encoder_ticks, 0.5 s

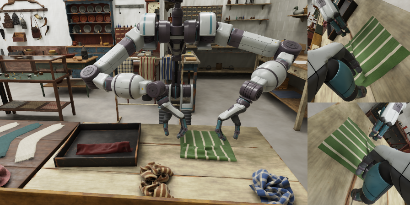R joints 63 42 -76 118 49 -56 -18, 541 -4 855, 28 -11 -95, 9 99 -9, 41, tips 21 27 153, 30 89 155, 6 88 154. L joints 62 71 -74 116 79 -39 -52, 545 282 857, 30 11 -95, -10 99 9, 40, tips 21 -27 153, 30 -88 155, 6 -89 154. Torso joints 533. Base. Camera 1499 11 1402, -93 -11 -36, -11 99 -2
2761,2525,1188,3388,2605,1414,1847,41,21,27,153,30,89,155,6,88,154,2750,2858,1201,3368,2944,1605,1457,40,21,-27,153,30,-88,155,6,-89,154,533,0,0,2048

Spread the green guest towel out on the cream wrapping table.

2692,2513,1231,3438,2466,1359,2065,40,22,27,153,30,88,155,6,89,154,2701,2888,1218,3424,2787,1653,1739,40,21,-27,153,30,-88,155,6,-89,154,533,0,0,2048
